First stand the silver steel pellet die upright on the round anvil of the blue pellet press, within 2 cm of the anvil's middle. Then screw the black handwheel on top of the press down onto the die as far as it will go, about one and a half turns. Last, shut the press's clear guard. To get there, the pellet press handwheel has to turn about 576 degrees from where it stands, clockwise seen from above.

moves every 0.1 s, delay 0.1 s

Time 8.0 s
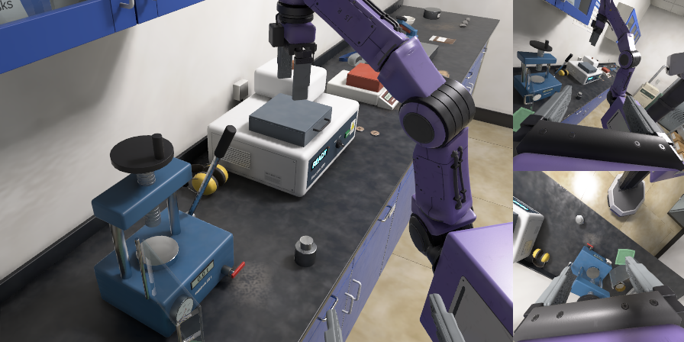C534 R517593458500600500523500403094e571583412 L533596325506514599596474498094e608605246

hold
R501501500
R502504502500502498500
R505510505501505494500
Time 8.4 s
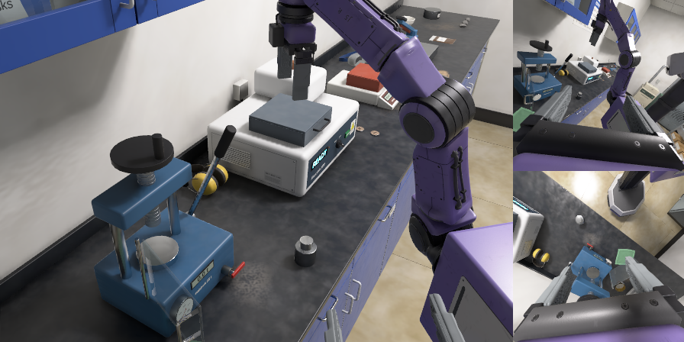C534 R517593458500600500523500403094e571583412 L533596325506514599596474498094e608605246

R510517509502509489500e498500502
R515525513504513483500e498500503
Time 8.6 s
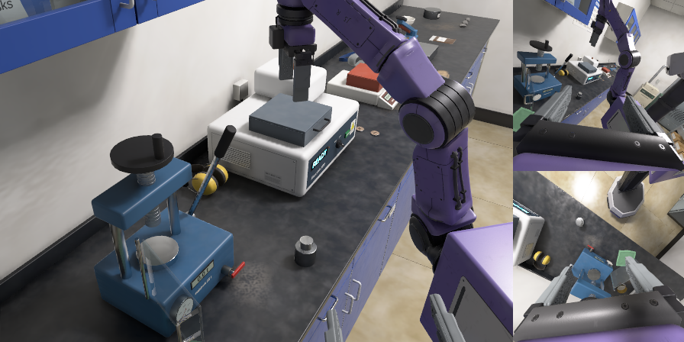C534 R518595459505600501519500402094e571583412 L533596325506514599596474498094e608605246

R521531517506516478500e498500504
R527535520509519473500e497501503
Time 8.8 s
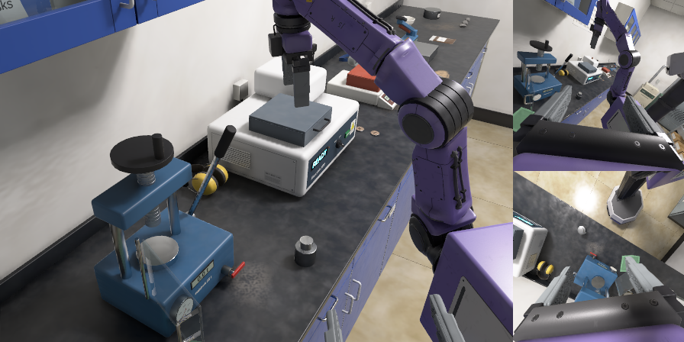C534 R521600461516599502511501401094e571583412 L533596325506514599596474498094e608605246

R532537522513520469500e495501504
R537537525517520464500e494501505
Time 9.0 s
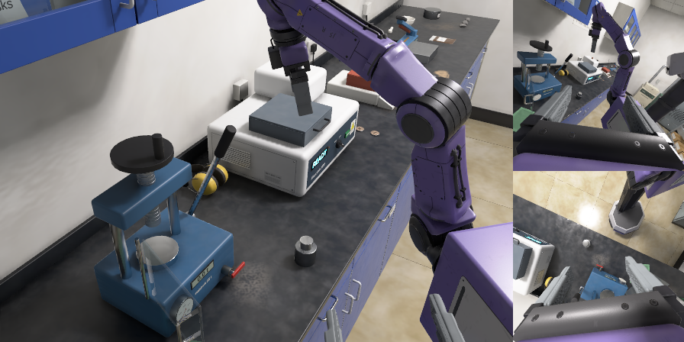C534 R525604464528596504503504400094e570583413 L533596325506514599596474498094e608605246

R541536528522518459500e493502508
R544533534526514455500e491502512
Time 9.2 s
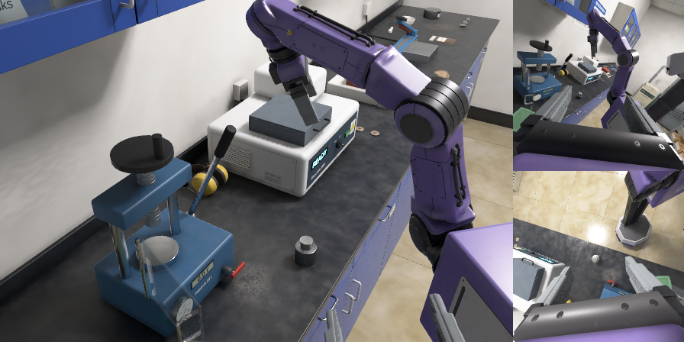C534 R531611468547588509493514401094e570583413 L533596325506514599596474498094e608605246

R545529541528509452500e490503519
R543527551528501450500e487504529
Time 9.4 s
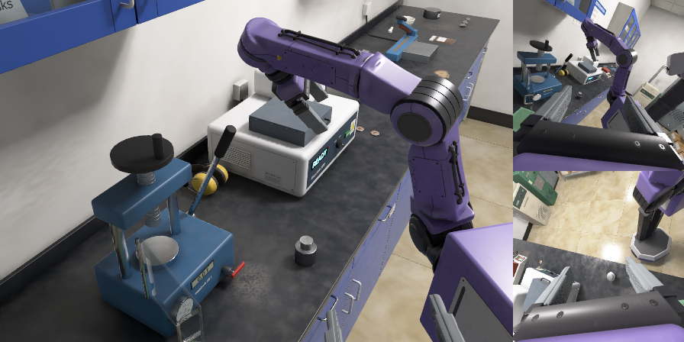C534 R540617475573566517491534406094e568583416 L533596325506514599596474498094e608605246

R540530563523493448500e485507544
R535540574515484447500e483512559
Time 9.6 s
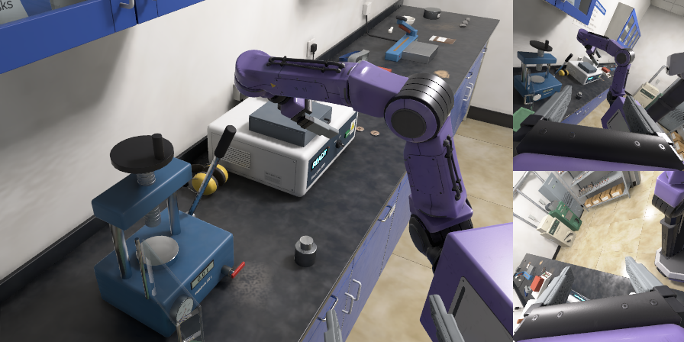C534 R546621484588540526504548412094e565584422 L533596325506514599596474498094e608605246

R528552580505478448500e483519571
R520566578496473452500e485526577
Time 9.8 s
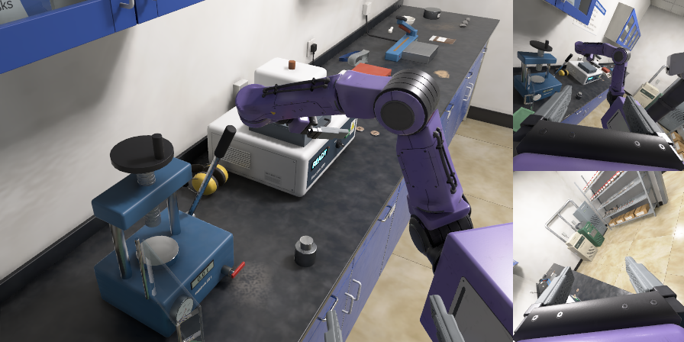C534 R552628496593511536527548417094e562587432 L533596325506514599596474498094e608606246

R513579570489469457500e488534577
R507590558484466463500e492539574
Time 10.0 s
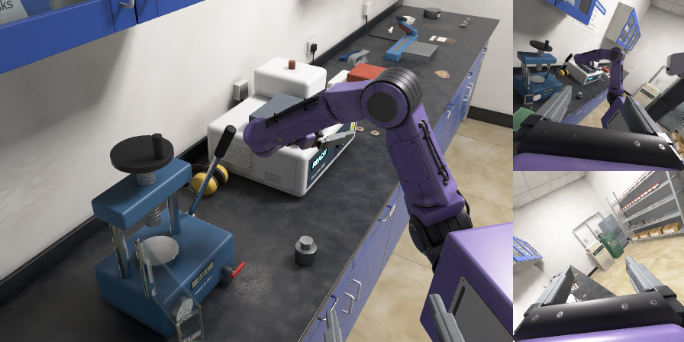C534 R554640509586489550550535421094e560591445 L533596325506514599596474498094e608605246

R501599543480464469500e496544569
R495605528477462476500e500547563
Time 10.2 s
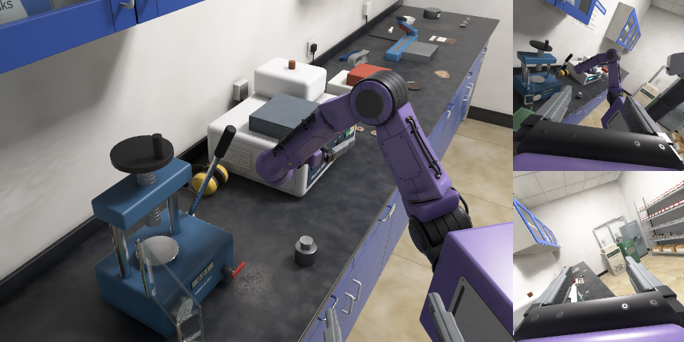C534 R555655517572480567569516430094e558598456 L533596325506514599596474498094e608605246

R489609512475461483500e503549557
R483608496473461490500e506549549
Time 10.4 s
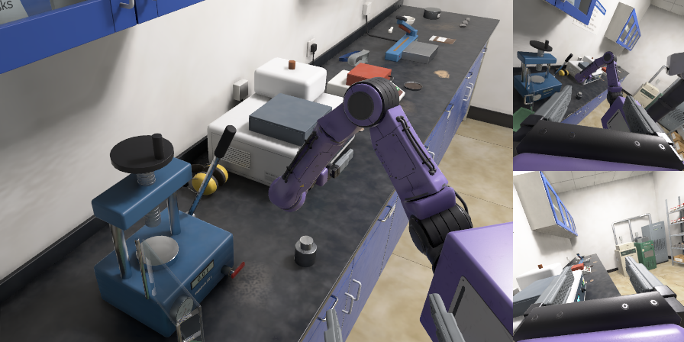C534 R553672520554482582584499445094e558606466 L533596325506514599596474498094e608606246

R477604482473462497500e508547543
R473594470473465504500e509544535
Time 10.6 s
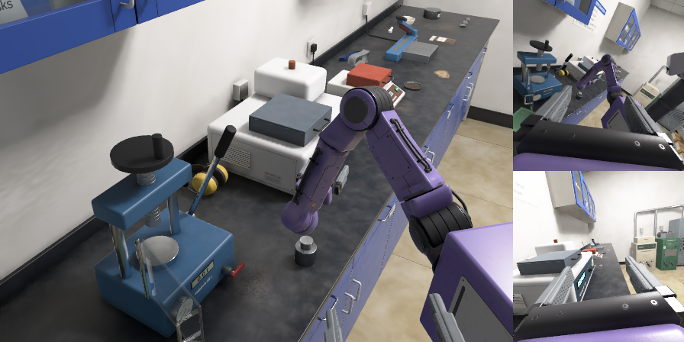C534 R550689519534493594593489465094e559614473 L533596325506514599596474498094e608605246

R471582462475469508500e509540529
R472568459477474511500
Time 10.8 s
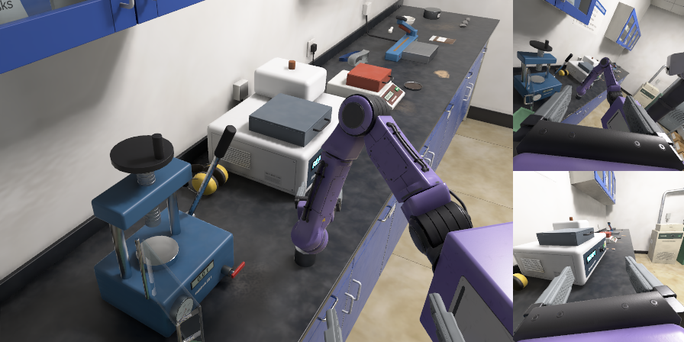C534 R545703513517508598598489484094e560620478 L533596325506514599596474498094e608605246

R475553460480479511500
R480539466484484509500
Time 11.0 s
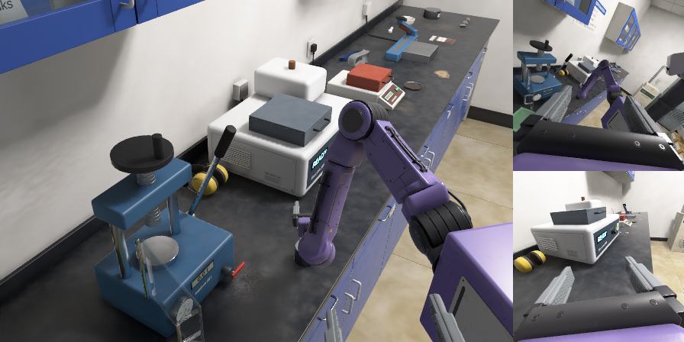C534 R541712507503520598600494498094e561626481 L533596325506514599596474498094e608606246

R486525476489489507500
R492514486493494504500
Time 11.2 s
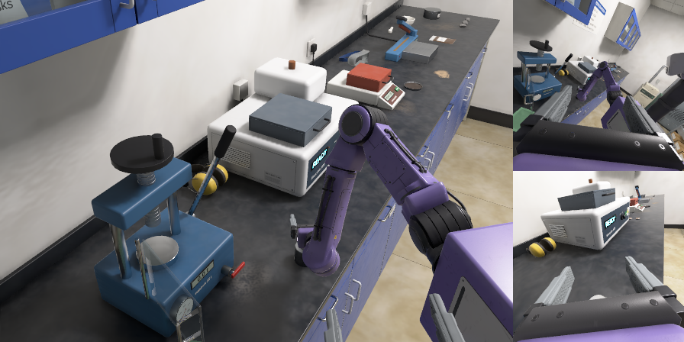C534 R538717502495527596600498506094e562629482 L533596325506514599596474498094e608606246

hold
hold
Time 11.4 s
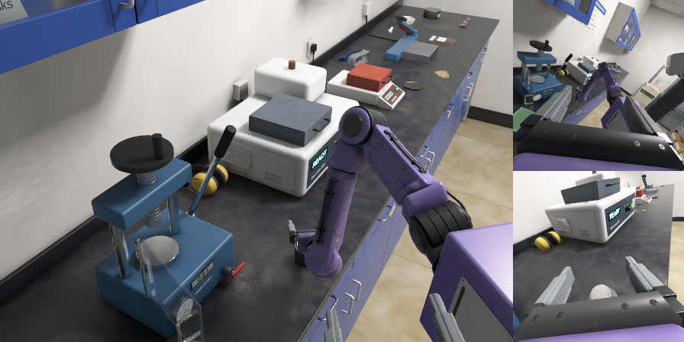C534 R537719500492529595600500508094e562629483 L533596325506514599596474498094e608606246

hold
R500508500
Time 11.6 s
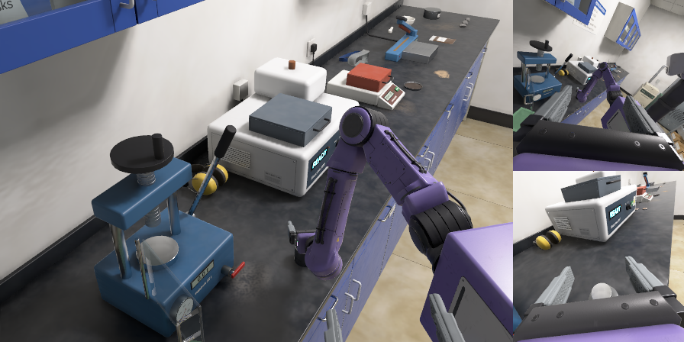C534 R537719500492530595600500508094e562629483 L533596325506514599596474498094e608606246

R500518500e492517502
R498531500
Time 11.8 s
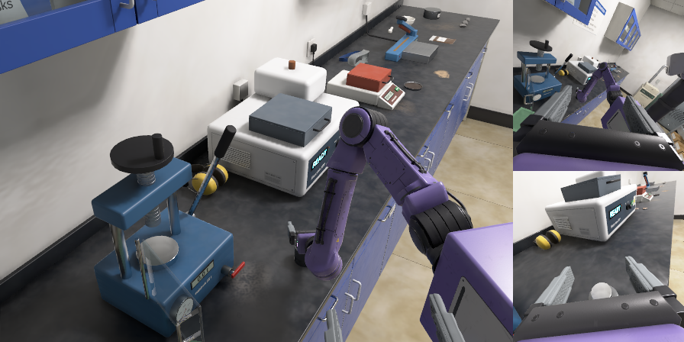C534 R537721500492530595600500508094e562631483 L533596325506514599596474498094e608606246

R497539500499500500500
R497543500
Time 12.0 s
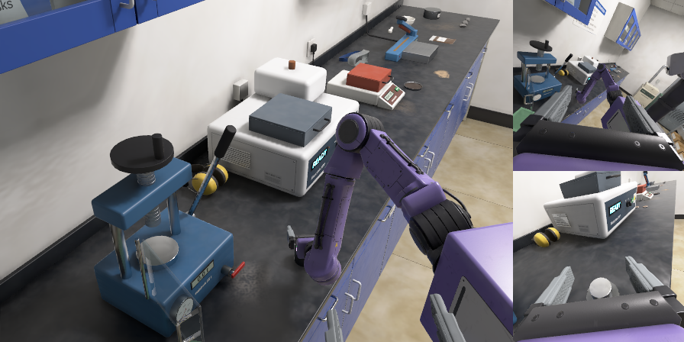C534 R537725500492530595600500508094e561634483 L533596325506514599596474498094e608605246

R499542500
R500535500
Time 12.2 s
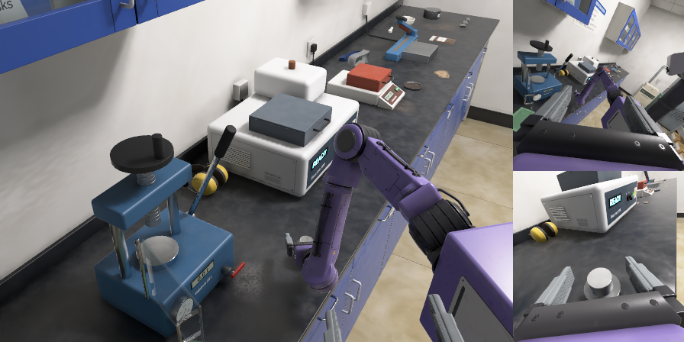C534 R536734500492530595600500508094e562646487 L533596325506514599596474498094e608605246

R501527501
R500516501
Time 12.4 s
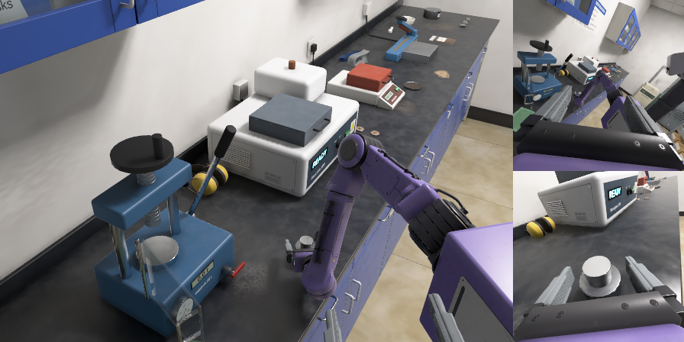C534 R536739500493530595600500508094e567654489 L533596325506514599596474498094e608605246

hold
hold
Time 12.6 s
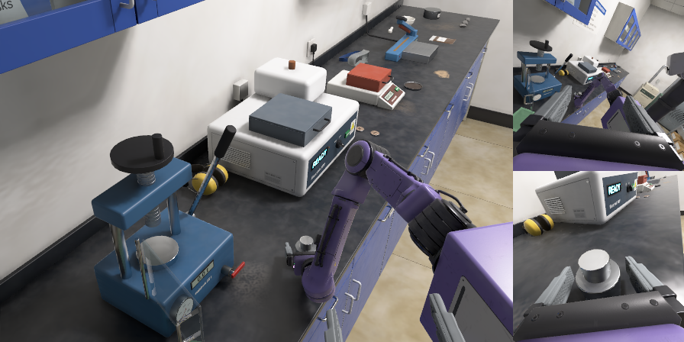C534 R536740500493530595600500508094e570657490 L533596325506514599596474498094e608605246

hold
hold
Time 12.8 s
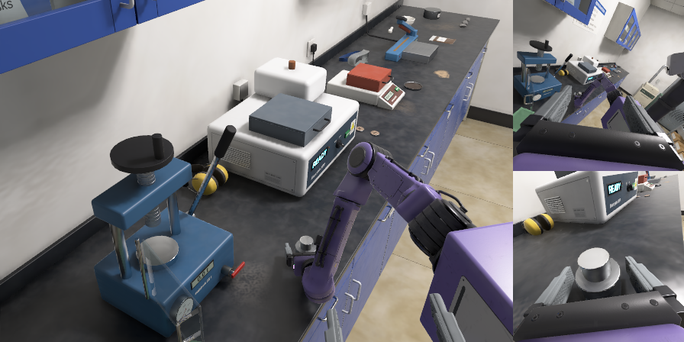C534 R536741500492530595600500508094e572658490 L533596325506514599596474498094e608605246

R500500499499500500460
R501500500499500500460
